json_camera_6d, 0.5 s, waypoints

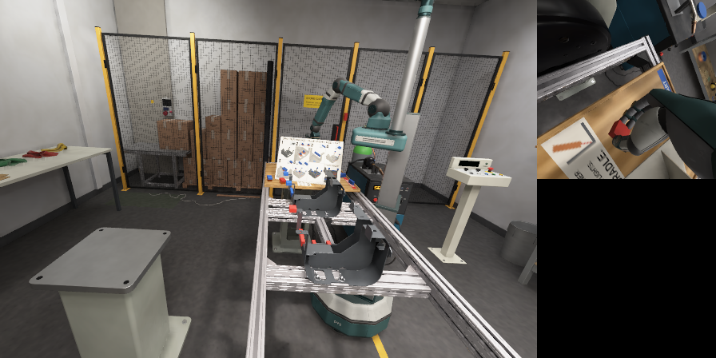R 331 -162 1771, -55 83 0, 79 53 31, 23, tips 15 27 124, 21 64 126, 4 65 125. Base. Camera 517, 5 -94 -34
{"arm": {"position": [0.331, -0.162, 1.771], "rotation": [-0.260, -0.167, 0.951, 0.792, 0.526, 0.309], "gripper": 0.023, "thumb": [0.015, 0.027, 0.124], "index": [0.021, 0.064, 0.126], "middle": [0.004, 0.065, 0.125]}, "base": [0.000, 0.000, 0.000]}

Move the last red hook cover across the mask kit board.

{"arm": {"position": [0.387, -0.153, 1.753], "rotation": [0.279, -0.026, 0.960, 0.830, 0.509, -0.228], "gripper": 0.008, "thumb": [0.016, 0.046, 0.118], "index": [0.021, 0.051, 0.121], "middle": [0.004, 0.060, 0.123]}, "base": [0.000, 0.000, -0.001]}
